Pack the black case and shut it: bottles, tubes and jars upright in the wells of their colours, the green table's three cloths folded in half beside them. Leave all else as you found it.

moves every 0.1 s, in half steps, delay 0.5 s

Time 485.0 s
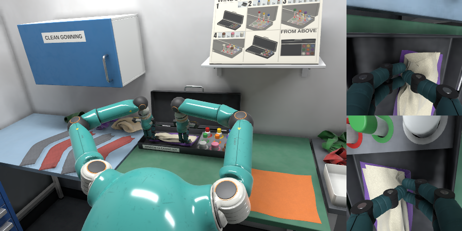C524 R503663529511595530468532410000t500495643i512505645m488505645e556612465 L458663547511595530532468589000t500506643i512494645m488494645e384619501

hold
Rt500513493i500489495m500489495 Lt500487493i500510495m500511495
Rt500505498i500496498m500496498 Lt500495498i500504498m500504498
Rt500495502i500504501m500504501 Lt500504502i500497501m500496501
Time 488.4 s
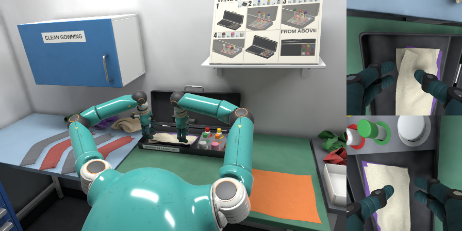C524 R502653524509597525468526409033t500474646i512524647m488524647e555606463 L458653542509597525532474591032t500525646i512476647m488476647e386615501

R502488496497500501500 L502490494497500503500
hold
R500500500
hold
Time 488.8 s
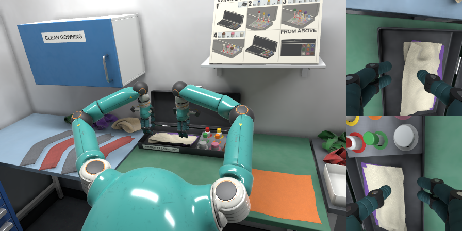C524 R503646521506599516467517407040t500471646i512528647m488528647e555604462 L458645538506599516533483593039t500529646i512472647m488472647e389613501

hold
R508500492 L506500492
R517500481498500499500i500501500m500501500 L515498480t500501500i500499500m500499500
R531498463 L531496463498500499500
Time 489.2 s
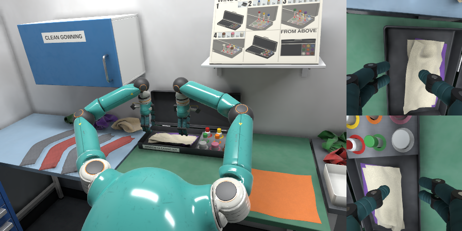C524 R503643519504599513467514407044t500469646i512530647m488530647e554603462 L459643536504599513533486593043t500531646i512470647m488470647e391612502

R543496449497500501500t500499500e561496469 L542496448t500501500
R550496443e566494463 L547496440497500501500m500499500
R548496442497500501500t500499500i500501500m500501500e562496461 L547496440497500501500t500501500i500499500m500499500
R548496442t500499500e558498460 L546498442497500501500
R548498442497500501500t500499500i500501500m500501500 L546498442497500501500t500501500i500498500m500499500
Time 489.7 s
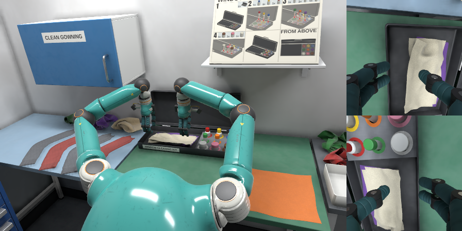C524 R505643518505599513467514407044t500469646i512530647m488530647e557603461 L460643535504599513533486593043t500531646i512470647m488470647e392611502

R548498442496500500500 L546496442496500500500m500499500e540484504
R548496442t500499500i500501500m500501500 L546496442t500501500m500498500e541478500
R548496444 L546496442497500501500t500501500e545484502
R549498445497500501500t500499500i500501500m500501500 L546496442497500501500t500501500e551488502
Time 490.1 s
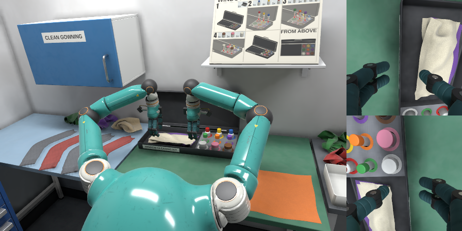C524 R516642504504599512467512406046t500468646i512531647m488531647e574602451 L471642521504599512533488594045t500532646i512469647m488469647e400609504

R549498445i500501500m500501500 L548498444t500501500e550488500
R551498446496500500500 L551500446497500501500e554486497
R556500450 L554502449496500500500
R561504454497500501500 L558504455
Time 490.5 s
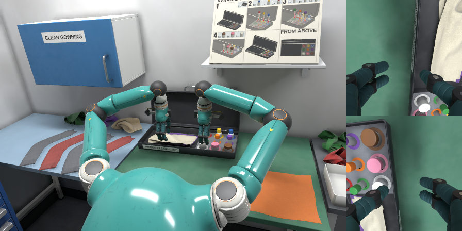C524 R527641491504599510467511406047t500467646i512532647m488532647e585602441 L482641508504599510533489594047t500533646i512468647m488468647e410605505

R562508457 L561506459
R561508459497500501500 L563506459497500501500
R561506459e526510433 L563506459
R563506459496500498500e524506428 L563506459
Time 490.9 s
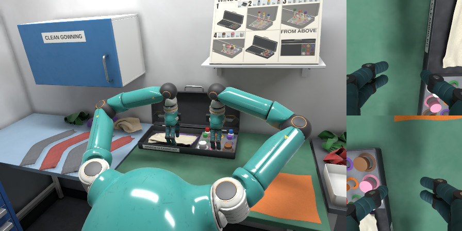C524 R539641479503600508467509406049t500467646i512532647m488532647e595604428 L493641495502600508533491594049t500534646i512468647m488467647e422602504

R563508459e520512432 L563508459498500499500
R562508461e518518432 L562508461
R562508461497500501500e511512433 L562508461497500501500
R563506459 L563506459
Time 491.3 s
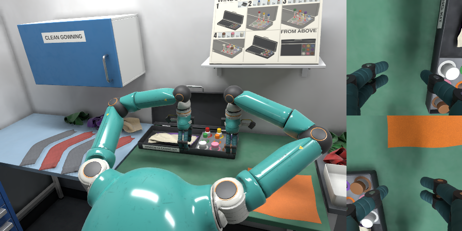C524 R551642471502600507467507406049t500467646i512532647m488532647e602607417 L505642487502600507533493594049t500534646i512468647m488467647e433602502

R563506459 L561506459498500499500
R561508459498500499500 L563508459
R561508459 L562508461498500499500
R563508459497500501500 L562506461
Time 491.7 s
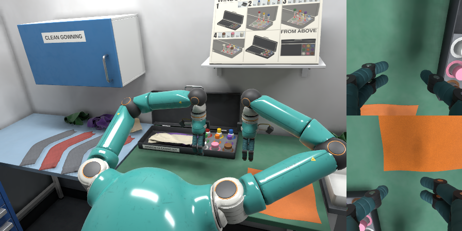C524 R567644461502600506467506406049t500467646i512532647m488532647e607610398 L521644477502600506533494594049t500534646i512468647m488467647e452601496

R563506459 L563506459498500499500
R563506459498502499500 L563508459
R563510459498502499500 L562510461498500499500
R560514460497500501500 L560514460
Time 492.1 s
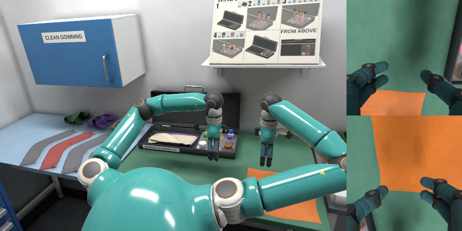C524 R579645453501600504467505406049t500467646i512532647m488532647e608613386 L533645469501600504533496594049t500534646i512468647m488467647e462601490

R553526462e488512456 L556524461
R546536463 L550536465500502500500
R535536469 L538538471
R525532476 L527532477
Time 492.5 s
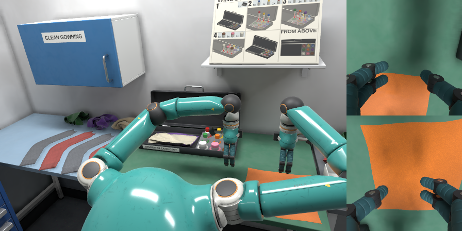C524 R593647444501600503467503406049t500467646i512532647m488532647e606615373 L547647460501600503533497594049t500534646i512468647m488467647e476602480

R515524485 L517522485
R510514491 L509514493
L503508497
hold
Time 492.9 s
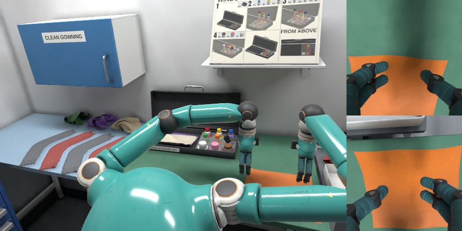C524 R605652435500600502467502406049t500467646i512532647m488532647e603617362 L559652452500600502534498594049t500534646i512468647m488467647e487606467

L500500500
hold
R500502500t500499500i500501500m500501500 Lt500501500i500499500m500499500
R500504500 L500504500
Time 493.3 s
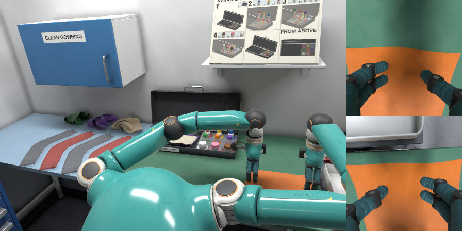C524 R609658431500600502467502406049t500467646i512532647m488532647e601618357 L564657448500600502534498594049t500534646i512468647m488467647e491610462

R500510500t500497500i500502500m500503500 L500508500t500502500i500497500m500498500
R498518499498500499500t500498500i500502500m500502500 L498516499t500502500m500498500
R498524499t500497500i500503500m500503500 L497522497498498499500t500503500i500496500m500497500
R499528502i500503500 L497526497
R499528502t500497500i500503500m500503500 L497528497t500503500i500497500m500497500
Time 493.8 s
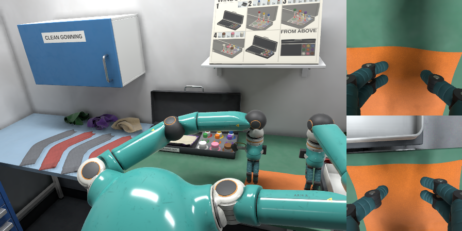C524 R609658431500600502467502406049t500466646i512533647m488533647e601618357 L564658448501600502534498594049t500534646i512468647m488467647e491610462

R498528499 L500528496
R498528499 L499524497
R500524500i500501500 L499522497499502502500
R500518500 L500518500
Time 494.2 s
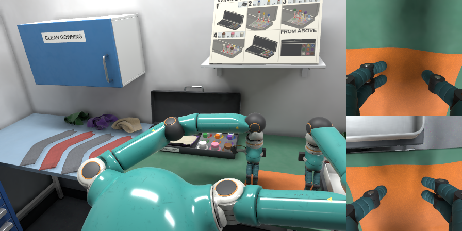C524 R609661431500600501467501406053t500464646i512535647m488535647e601617357 L563661448501600502533498594053t500536646i512465647m488465647e490611464

R500512500 L500512500500500500500
R500506500 L500506500
R500504500
Li500499500
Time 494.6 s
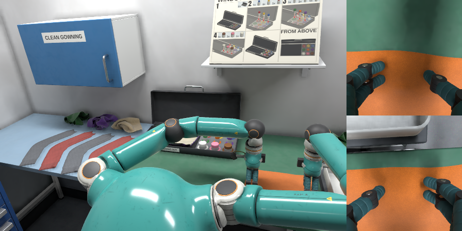C524 R609669431500600501467501406059t500461646i512537647m488537647e600617356 L563668447501600501533499594059t500539646i512462647m488463647e490615465

Ri500501500m500501500
R500504500500500500500
Rt500501500i500499500m500499500 Lt500499500i500501500m500501500
Rt500504500i500497500m500497500 Lt500496500i500503500m500503500
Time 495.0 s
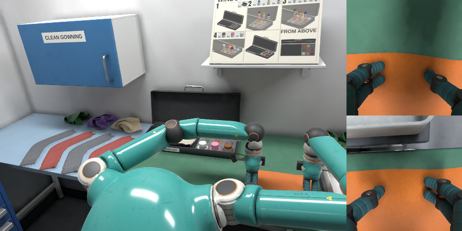C524 R609670431501600501467501406059t500461646i512537646m488537647e600617356 L563669447500600501533499594059t500539646i512463647m488463647e491615466

Rt500503500
Rt500506499i500495500m500495500 Lt500496499i500504500m500504500
Rt500501500i500498500m500498500 Lt500490498i500509499m500509499
Rt500506499i500495500m500495500 Lt500498500i500502500m500502500
Rt500501500i500496500m500496500 Lt500494500i500505500m500505500
Rt500503500i500497500m500497500 Lt500503501i500501501m500501500
Ri500497500m500497500 Lt500501500i500504500m500503500
